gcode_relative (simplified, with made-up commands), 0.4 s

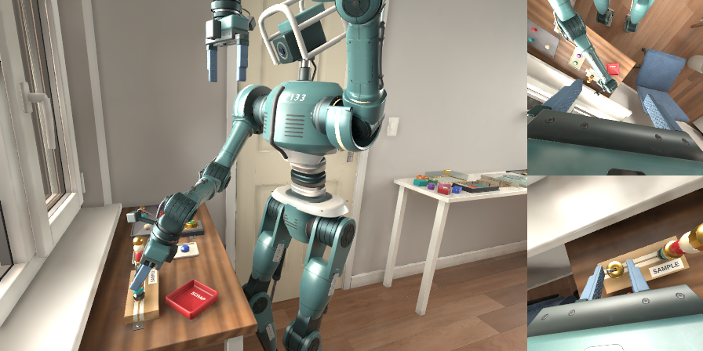R 573 -9 851, 46 -24 -86, -48 -88 -1, 40. L 351 36 1335, 0 0 -100, 0 100 0, 110. Base. Camera 751 637 1287, -64 -72 -26, -75 65 4

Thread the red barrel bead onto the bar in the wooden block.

T1 G91 G1 X-44.2 Y3.5 Z50.6 A0.0 B0.0 C-0.3 S31.5
